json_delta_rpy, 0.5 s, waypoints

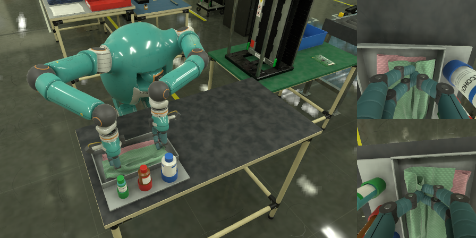R 569 -358 55, 3 -1 -100, -100 9 -3, 0, tips 0 4 142, 12 17 144, -12 15 146. L 568 -173 61, 13 -7 -99, 99 -9 14, 0, tips 0 -3 143, 12 -10 144, -12 -1 146. Base. Camera 1188 -483 798, -64 40 -66, 52 85 1

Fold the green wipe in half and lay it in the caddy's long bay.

{"right": {"position": {"x": -7.4, "y": 0.4, "z": -7.3}, "rotation": {"roll": 0.6, "pitch": 6.7, "yaw": 0.0}, "thumb": {"thumb_x": 0.0, "thumb_y": 8.5, "thumb_z": -5.0}, "index": {"index_x": 0.0, "index_y": -2.2, "index_z": -0.8}, "middle": {"middle_x": 0.0, "middle_y": -10.9, "middle_z": -3.7}}, "left": {"position": {"x": -17.0, "y": 1.4, "z": -15.2}, "rotation": {"roll": -1.2, "pitch": 5.1, "yaw": -0.5}, "thumb": {"thumb_x": 0.0, "thumb_y": -9.8, "thumb_z": -5.8}, "index": {"index_x": 0.0, "index_y": 4.3, "index_z": -1.5}, "middle": {"middle_x": 0.0, "middle_y": 11.5, "middle_z": -5.3}}, "base": {"forward": 0.0, "left": 0.1, "turn_left": 0.0}}
